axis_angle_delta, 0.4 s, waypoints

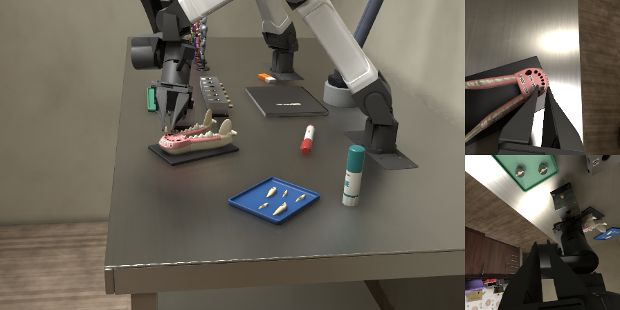R 453 9 153, 24 52 -82, -91 42 0, 15. L 475 249 53, 23 62 -75, 97 -21 12, 13. Camera 616 1250 425, -24 -89 -39, -97 24 4

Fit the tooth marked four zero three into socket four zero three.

right rotation: -0.60 0.77 0.21 0.1; gripper: 1.5
left position: 0.1 0.2 2.6; rotation: -0.82 0.50 -0.29 13.5
